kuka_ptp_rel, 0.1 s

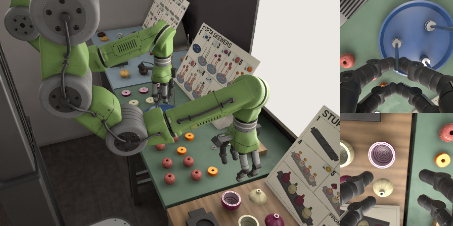R joints 14 -11 38 82 126 141 22, 447 -289 130, 0 0 -100, 0 100 0, 56, tips 18 -36 147, 18 36 147, -18 36 147, -18 -36 146. L joints -15 -27 50 86 127 139 9, 393 109 134, 0 -1 -100, 69 72 0, 0, tips 19 8 146, 18 -8 146, -18 -4 146, -18 6 146. Torso joints 848. Base. Camera 11 -794 795, 33 73 -59, 91 -42 -1

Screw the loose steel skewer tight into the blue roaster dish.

L: PTP_REL {A1 -0.53, A2 -2.25, A3 3.44, A4 -2.38, A5 1.28, A6 -1.95, A7 -9.14}
